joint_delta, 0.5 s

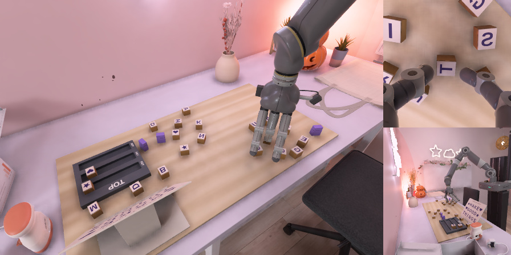R joints 45 41 14 111 -25 37 -148, 478 -264 57, -2 4 -100, -47 88 4, 33, tips 0 -30 176, 30 124 157, 0 27 178, -30 123 159. Torso joints 764. Base. Camera 244 214 510, 61 -44 -66, -62 -78 -5

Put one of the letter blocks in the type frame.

R496519494497498480511499t500500500i500500500r500502498 B500500500
